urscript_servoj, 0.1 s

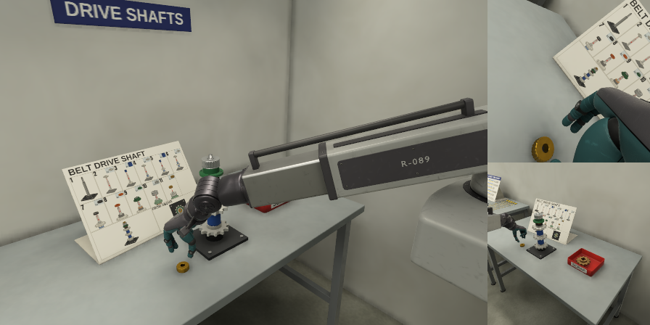R joints -43 73 146 -24 -40 28, 589 455 67, 7 -10 -99, 89 46 1, 46, tips 15 17 122, 24 78 123, 6 78 123, -8 31 78, -18 32 70. Torso joints 693. Base. Camera -82 680 560, 79 -51 -33, -55 -84 -1
servoj([-0.7573, 1.2682, 0.146, -0.4231, -0.6937, 0.4921])
rq_move(130)
set_thumb([0.015, 0.017, 0.122])
set_index([0.024, 0.078, 0.123])
set_middle([0.006, 0.078, 0.123])
set_ring([-0.008, 0.031, 0.078])
set_little([-0.018, 0.032, 0.070])
set_torso([0.693])
set_base([0.000, 0.000, 0.0000])

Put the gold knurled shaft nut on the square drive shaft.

servoj([-0.7579, 1.2553, 0.148, -0.4302, -0.6820, 0.5014])
rq_move(129)
set_index([0.024, 0.077, 0.123])
set_ring([-0.009, 0.031, 0.078])
set_base([0.000, 0.000, -0.0001])
